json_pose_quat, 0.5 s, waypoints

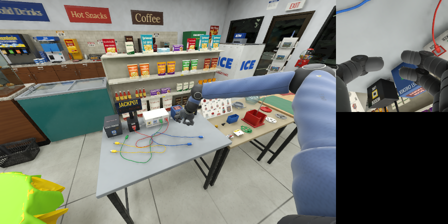R 821 -321 103, 47 1 -88, 55 78 30, 26, tips 0 -25 159, 15 23 160, -15 23 160. Base. Head -14 33. Camera 143 -29 686, 81 -20 -55, -24 -97 0
{"arm": {"position": [0.821, -0.321, 0.103], "rotation": [0.228, 0.320, 0.916, 0.084], "gripper": 0.026, "thumb": [0.000, -0.025, 0.159], "index": [0.015, 0.023, 0.160], "middle": [-0.015, 0.023, 0.160]}, "base": [0.000, 0.000, 0.000], "head": [-0.244, 0.580]}

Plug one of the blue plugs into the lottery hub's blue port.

{"arm": {"position": [0.765, -0.380, 0.102], "rotation": [0.166, 0.577, 0.795, 0.087], "index": [0.015, 0.024, 0.160]}}
